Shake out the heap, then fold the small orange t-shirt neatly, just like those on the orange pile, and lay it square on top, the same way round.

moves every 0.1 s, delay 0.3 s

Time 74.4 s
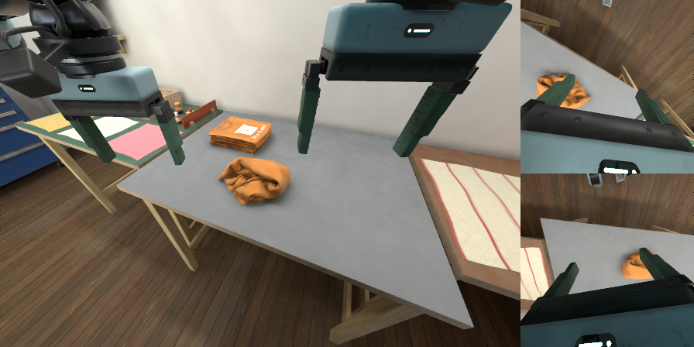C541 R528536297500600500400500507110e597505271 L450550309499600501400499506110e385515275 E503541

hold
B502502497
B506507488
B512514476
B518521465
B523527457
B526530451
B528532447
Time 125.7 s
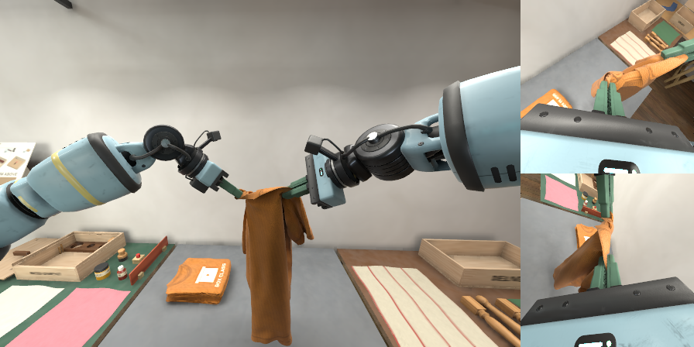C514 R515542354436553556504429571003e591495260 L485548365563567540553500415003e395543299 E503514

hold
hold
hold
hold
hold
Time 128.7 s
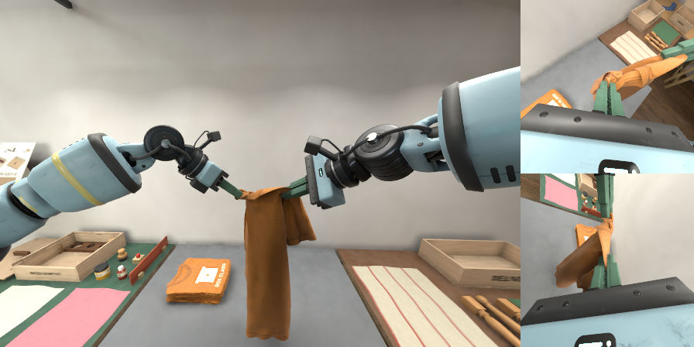C514 R515542354436552556504429571003e591495260 L485548365563567539553500415003e395543299 E503514

L500500500500500500540
L500500500500500500535
hold
L500500500
hold
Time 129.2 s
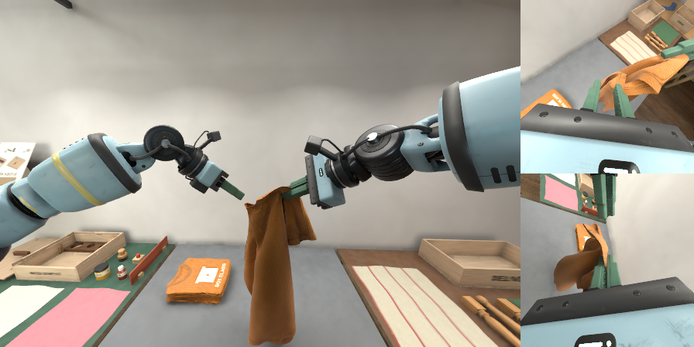C514 R515542354436552556504429571003e591495260 L485548365563567539553500415032e395543299 E503514

hold
hold
hold
hold
hold
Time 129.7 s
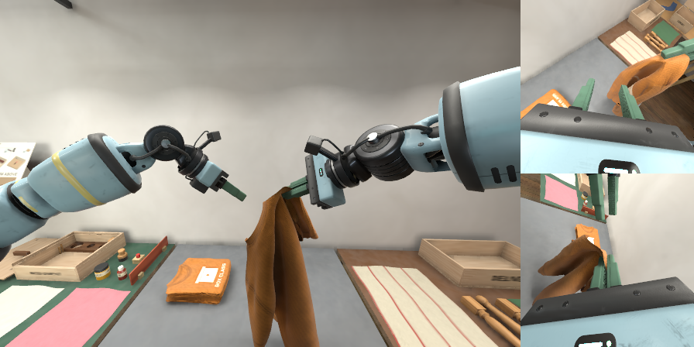C514 R515542354436552556504429571003e591495260 L485548365563567539553500415045e395543299 E503514

hold
R500499500e504503502 L495492496500500500504
R500497500e505503502 L488483491500500500510
R500496500 L481479488
R499495499 L477483487501501499500
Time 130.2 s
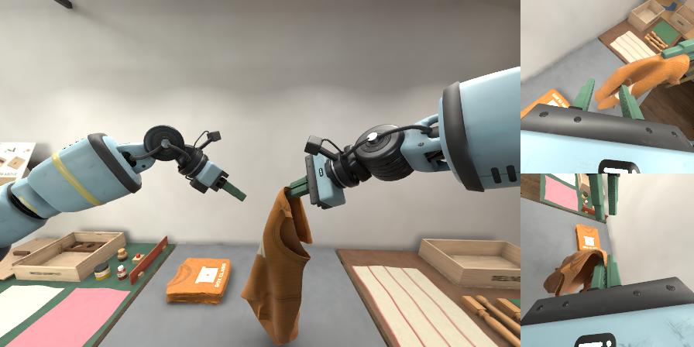C514 R515542354436552556504429571003e591495260 L484548365563567539553500415045e395543299 E503514

R499496500498500500500 L473495490502504495500
R498495500496500500500e500501501 L471508493503507492500
R498496500496500500500 L469520496504509491500
R498496500496500500500 L468528496505509491500
R497494499496499500500 L471533496505509490500
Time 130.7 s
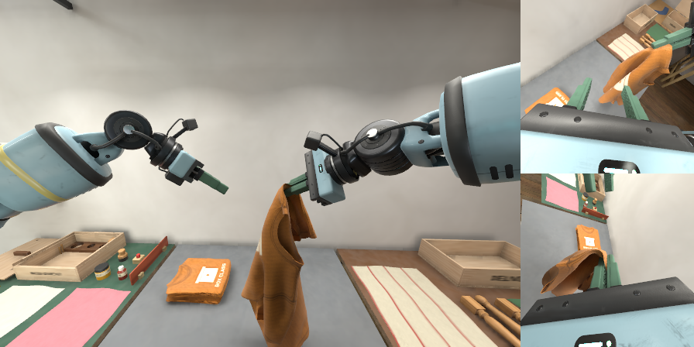C514 R515540354436553555504431572003e591495261 L472541359567563539550499413055e387543294 E503514

R497495499496499500500e500502504 L475535495504509490500
R497497500496500500500e501504505 L483537496504508491500
R498497500496500501500 L491535496504507490500e488524484
R499497500496500501500 L499535494503506489500
R498494499497500500500e500501502 L505532493503505488500
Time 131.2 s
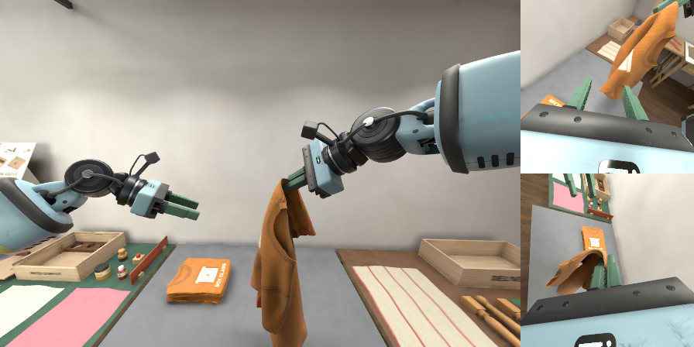C514 R514538354436557550503436577003e591496262 L457558356583547530535500406055e372561283 E503514

R498498499e500503504 L511536493503505488500
R498496500498500500500e500503504 L514535494503504488500
R498496500498500500500e501502502 L515528494503503490500
R499498500498500500500e501502503 L513520495502502493500
L508511497
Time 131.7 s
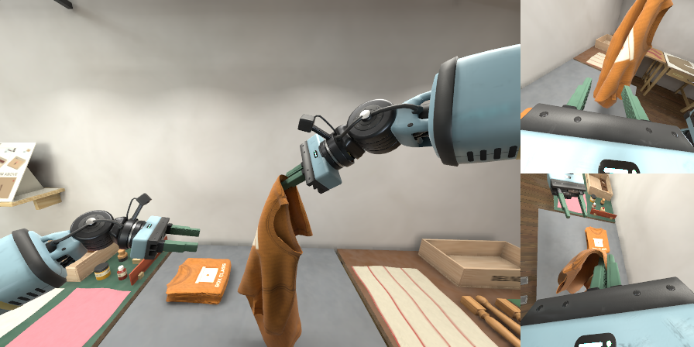C514 R512536354435560547504441581003e591497264 L459577353594526523524500403055e368575276 E503514

R500500500
hold
hold
hold
hold
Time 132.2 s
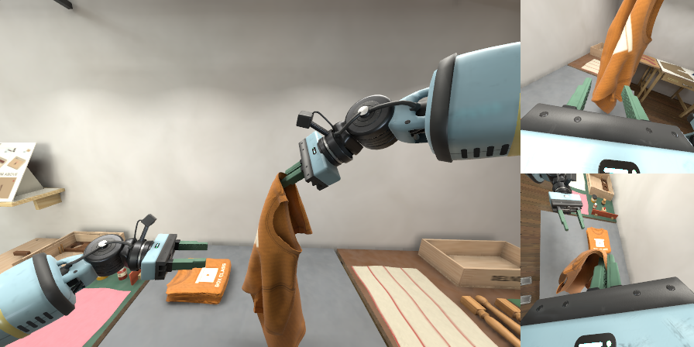C514 R512535354435561546504443582003e591498265 L464585351596518521522500402055e370584275 E503514

hold
hold
hold
hold
hold
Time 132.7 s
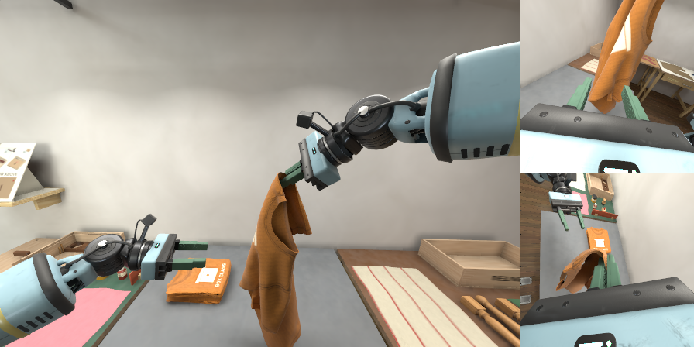C514 R512536354435561546504443582003e591498265 L464585351596518521521500402055e370584275 E503514

hold
hold
hold
hold
hold
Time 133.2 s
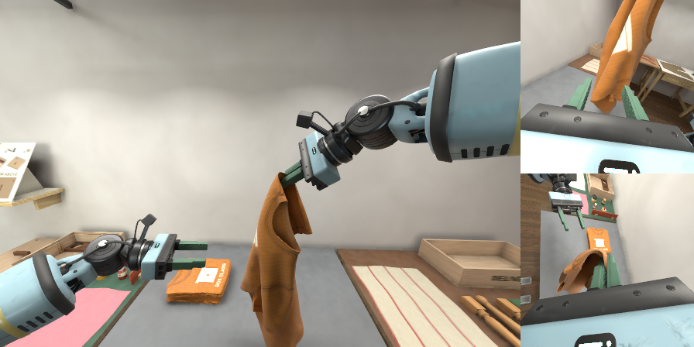C514 R512535354435561546504443582003e591498265 L464585351596518521521500402055e370584275 E503514

hold
hold
hold
hold
hold
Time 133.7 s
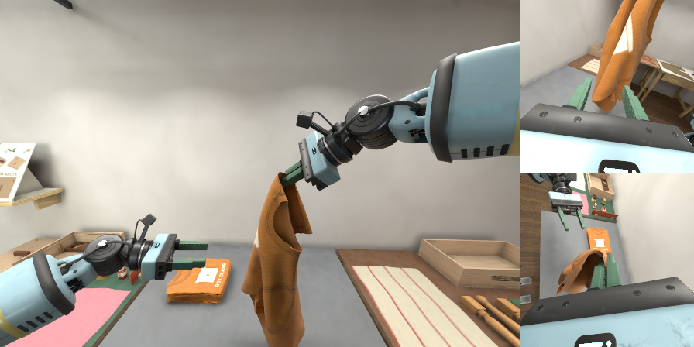C514 R512535354435561546504443582003e591498265 L464585351596518521521500402055e370584275 E503514

hold
hold
hold
hold
hold
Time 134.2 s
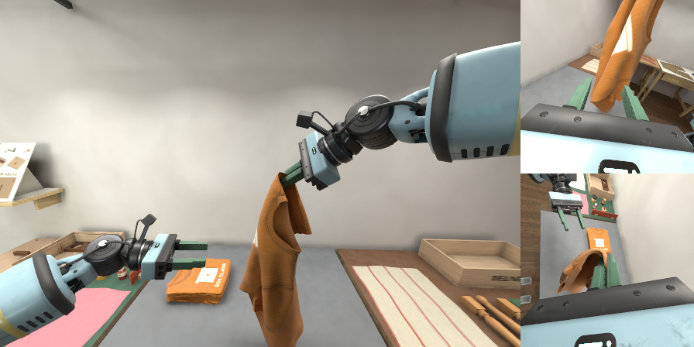C514 R512535354435561546504443582003e591498265 L464585351596518521521500402055e370584275 E503514

hold
hold
hold
hold
hold
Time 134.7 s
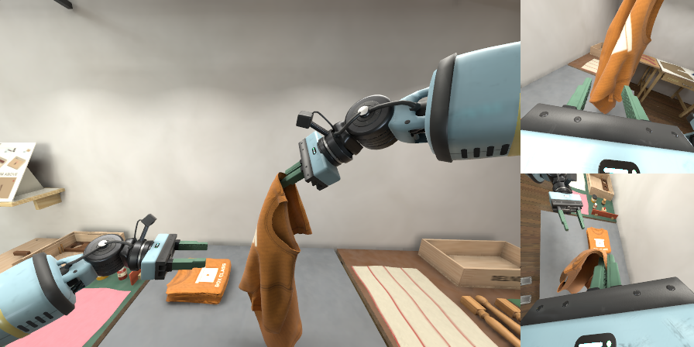C514 R512535354435561546504443582003e591498265 L464585351596518521521500402055e370584275 E503514

hold
hold
hold
hold
hold
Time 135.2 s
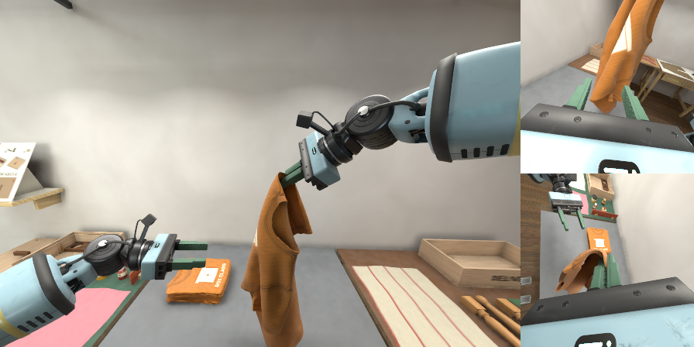C514 R512535354435561546504443582003e591498265 L464585351596518521521500402055e370584275 E503514

hold
hold
hold
hold
hold
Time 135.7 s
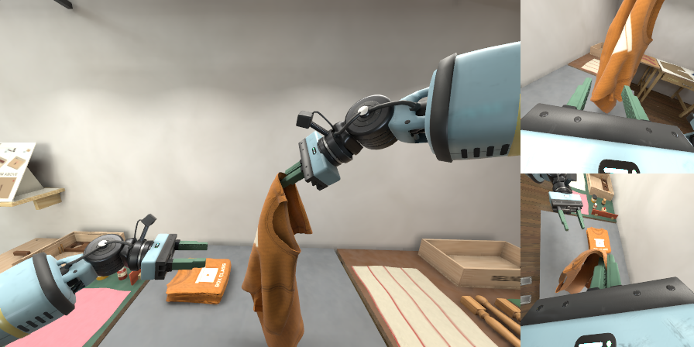C514 R512535354435561546504443582003e591498265 L464585351596518521521500402055e370584275 E503514

hold
hold
hold
hold
hold
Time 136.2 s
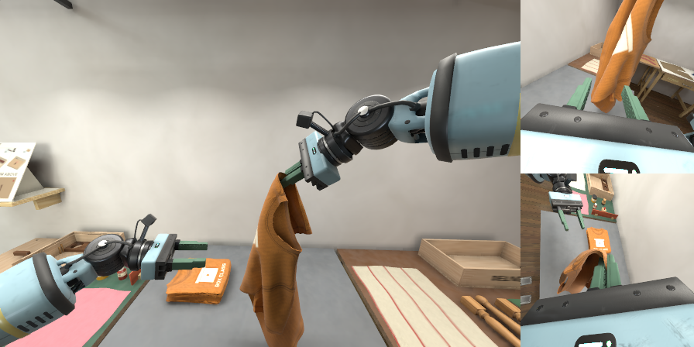C514 R512535354435561546504443582003e591498265 L464585351596518521521500402055e370584275 E503514

hold
hold
hold
hold
hold
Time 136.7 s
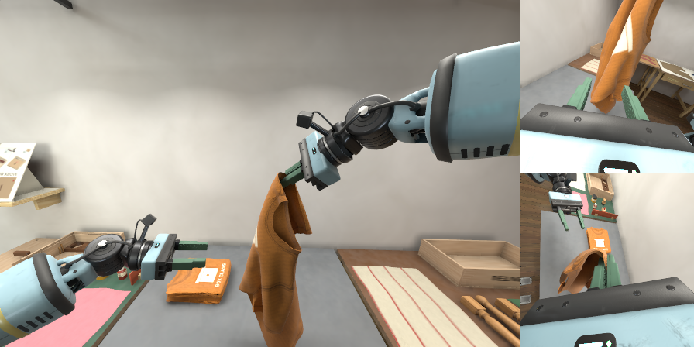C514 R512535354435561546504443582003e591498265 L464585351596518521521500402055e370584275 E503514

hold
hold
hold
hold
hold
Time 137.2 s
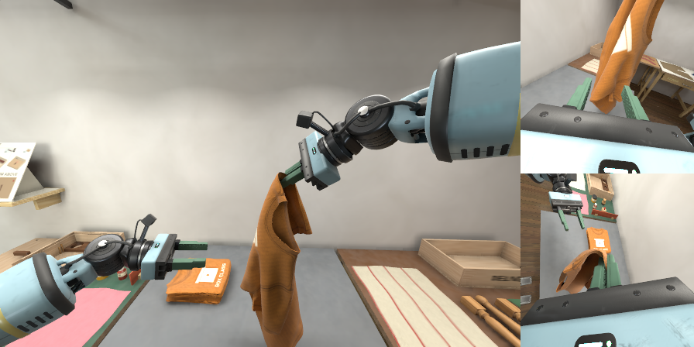C514 R512535354435561546504443582003e591498265 L464585351596518521521500402055e370584275 E503514

R500499501500503500500 L502501499500498499500
R500499503500506500500 L504501499500495499500
R499499505500509500500e493495496 L506501497500492500500
R499500507500511500500e489494496 L508502497500490500500
R500499508500513500500e485491494 L509503497500489500500
R500498508500514500500e482489492 L509502496501488500500
R499498507500513500500e479489492 L509502496501488500500
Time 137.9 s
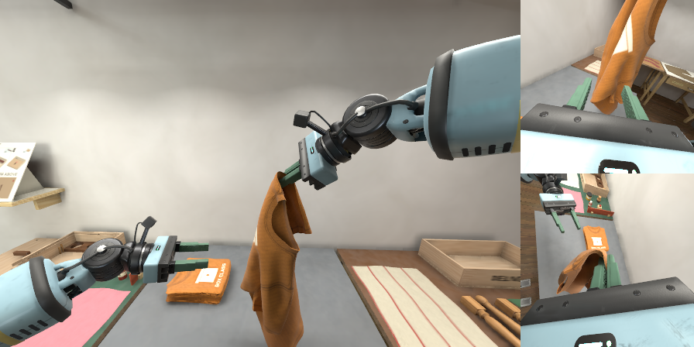C514 R512535355439561551511443581003e589496264 L466585350595517528528500404055e368583274 E503514

R499501507500512500500e478490493 L509503496500489500500
R500499506501509500500e483493494 L509501498500492500500
R501499503500506500500e489495495 L507499499500495500500
R501501502500505500500 L502502499499497500500
R500498502501504500500 L500500498500498500500e502469503
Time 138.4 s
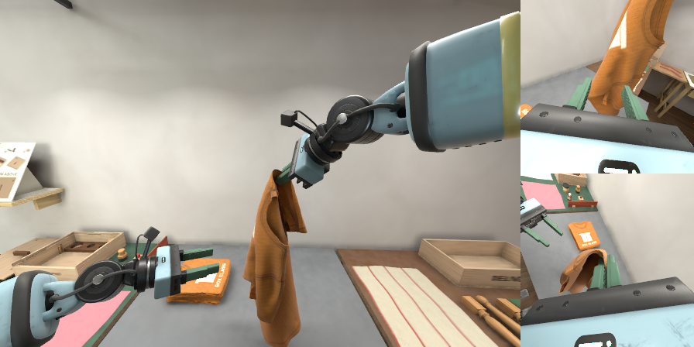C514 R511535359453561564529443577003e579491260 L471586348587516547548500412055e365575272 E503514

R499500502500503500500e496500500 L502502496500498500500
R500500502500504500500e499501502 L503500498500497500500
R501500502500505500500e498500501 L501502501499495501500e508473506
R500498504500507500500e493498500 L502501500500493501500
R500499506500511500500e488499501 L504503498500490500500
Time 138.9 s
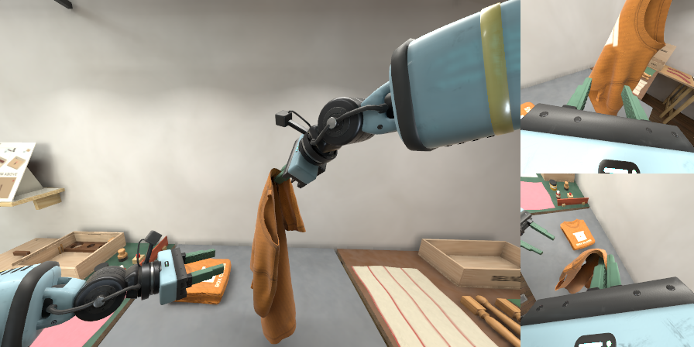C514 R511534360459561568536442573003e574489258 L473586347584515553553501415055e367557275 E503514

R499499507500513500500e485499501 L506503497500488500500e516478513
R500500507500513500500e483499501 L507504497500488501500e515488513
R500498507501513500500e482498500 L508503496500488501500e514493514
R500499506501513500500e481499500 L508504495500488500500e515498516
R500500506500513500500e480500501 L508503495500489500500e514503516
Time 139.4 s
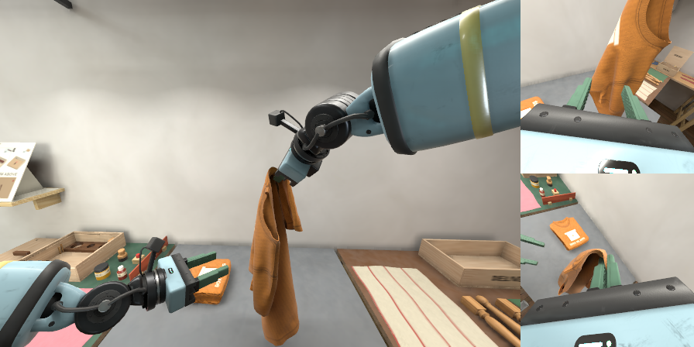C514 R511534363470561573547443567003e570489259 L475587346575515565565500424055e373543280 E503514

R500499506500514500500e480501502 L508502496500489500497e514506517
R500498506500514500500e482502504 L508502496501489500500e516509518
R500499506500513500500e484504506 L508503495501488500500e518512519
R500498506500513500500e485505507 L508502495500488499500e521509520
R500500506500513500500e486507509 L508502495500489499500
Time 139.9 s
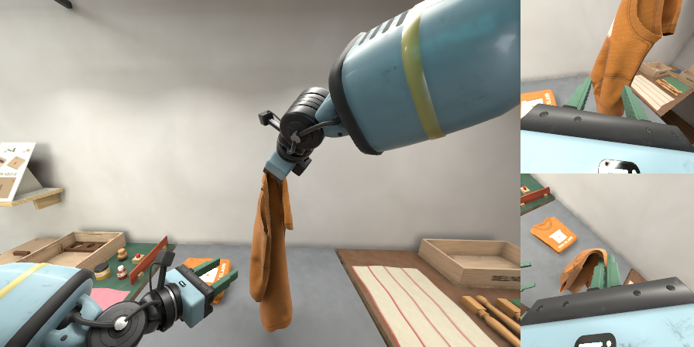C514 R511533366489561579562443553003e560489260 L479588344559515579580501440053e381542288 E503514

R501500506501513500500e487508510 L508502495501489500500
R500498505501512500500e487507509 L507501495501489500500
R500499504500510500500e489507509 L506501495500490500500
R500498503500508500500e492506507 L505500496500493500500
R500501502500505500500
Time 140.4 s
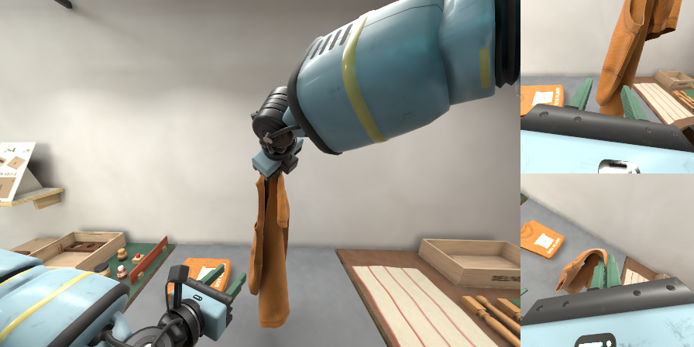C514 R512533370509561579574443536003e552492264 L484589341541514590591501459052e393546298 E503514

L500500500500499500500
hold
hold
hold
hold
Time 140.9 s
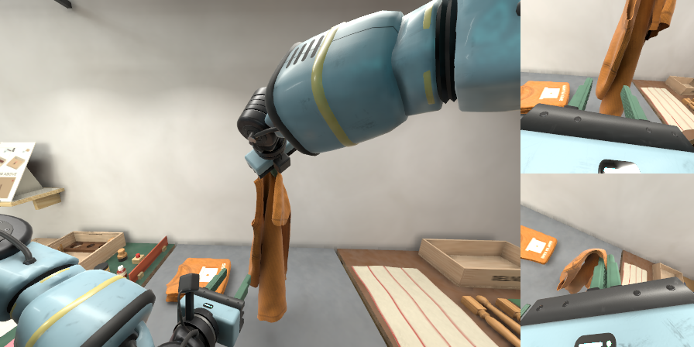C514 R511533371518561577577443527003e548494267 L485589340531514594595500469052e401547303 E503514

hold
hold
hold
hold
hold
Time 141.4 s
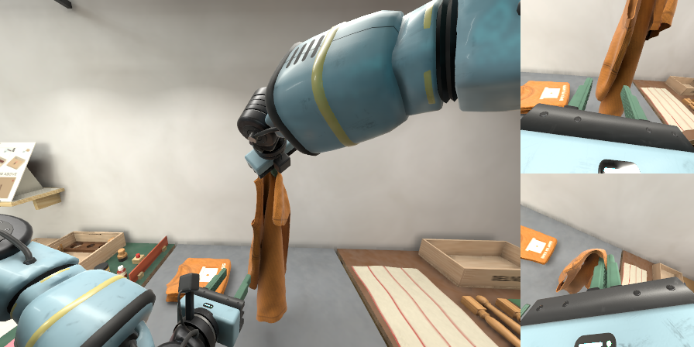C514 R511533371518561577577443527003e548494267 L485589340531514594595500469052e401547303 E503514

hold
hold
hold
hold
hold
